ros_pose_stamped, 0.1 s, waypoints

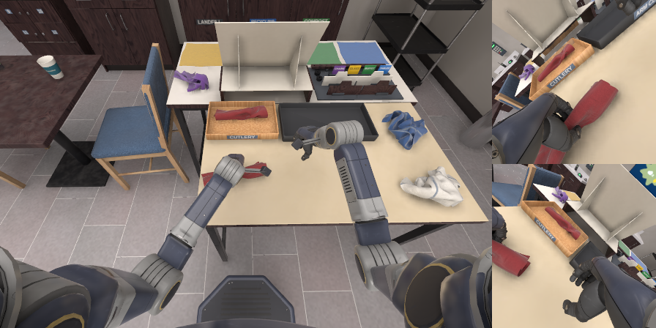R 558 -194 108, 0 0 -100, 97 25 0, 36, tips 15 22 124, 21 72 125, 4 72 126, -12 73 122, -28 75 109. L 516 27 16, 0 0 -100, -100 2 0, 3, tips 17 -41 121, 21 -58 124, 4 -60 124, -12 -60 122, -27 -61 109. Base. Head 0 56. Camera 105 -1 707, 56 0 -83, 0 -100 0
right_pose: {position: {x: 0.5579, y: -0.1940, z: 0.1075}, orientation: {x: -0.611, y: -0.792, z: -0.001, w: 0.002}}
right_gripper: {position: 0.0358}
right_thumb: {thumb_x: 0.0148, thumb_y: 0.0215, thumb_z: 0.1244}
right_index: {index_x: 0.0210, index_y: 0.0723, index_z: 0.1253}
right_middle: {middle_x: 0.0039, middle_y: 0.0722, middle_z: 0.1258}
right_ring: {ring_x: -0.0125, ring_y: 0.0727, ring_z: 0.1218}
right_little: {little_x: -0.0279, little_y: 0.0746, little_z: 0.1091}
left_pose: {position: {x: 0.5165, y: 0.0267, z: 0.0156}, orientation: {x: -0.699, y: 0.715, z: 0.002, w: 0.001}}
left_gripper: {position: 0.0034}
left_thumb: {thumb_x: 0.0165, thumb_y: -0.0406, thumb_z: 0.1210}
left_index: {index_x: 0.0207, index_y: -0.0577, index_z: 0.1239}
left_middle: {middle_x: 0.0038, middle_y: -0.0602, middle_z: 0.1241}
left_ring: {ring_x: -0.0123, ring_y: -0.0598, ring_z: 0.1221}
left_little: {little_x: -0.0274, little_y: -0.0610, little_z: 0.1095}
base: {forward: 0.0000, left: 0.0000, turn_left: 0.000}
head: {pan: 0.000, tilt: 0.979}

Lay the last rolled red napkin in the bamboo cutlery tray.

right_pose: {position: {x: 0.5580, y: -0.1940, z: 0.1075}, orientation: {x: -0.612, y: -0.791, z: 0.001, w: 0.003}}
right_gripper: {position: 0.0355}
right_thumb: {thumb_x: 0.0150, thumb_y: 0.0215, thumb_z: 0.1244}
right_index: {index_x: 0.0210, index_y: 0.0718, index_z: 0.1253}
right_middle: {middle_x: 0.0039, middle_y: 0.0719, middle_z: 0.1257}
right_ring: {ring_x: -0.0125, ring_y: 0.0724, ring_z: 0.1217}
right_little: {little_x: -0.0278, little_y: 0.0743, little_z: 0.1091}
left_pose: {position: {x: 0.5165, y: 0.0267, z: 0.0196}, orientation: {x: -0.699, y: 0.715, z: 0.002, w: 0.001}}
left_gripper: {position: 0.0000}
left_thumb: {thumb_x: 0.0165, thumb_y: -0.0479, thumb_z: 0.1191}
left_index: {index_x: 0.0206, index_y: -0.0503, index_z: 0.1226}
left_middle: {middle_x: 0.0038, middle_y: -0.0555, middle_z: 0.1234}
left_ring: {ring_x: -0.0124, ring_y: -0.0546, ring_z: 0.1215}
left_little: {little_x: -0.0275, little_y: -0.0560, little_z: 0.1095}
base: {forward: -0.0003, left: 0.0001, turn_left: 0.000}
head: {pan: -0.011, tilt: 0.976}
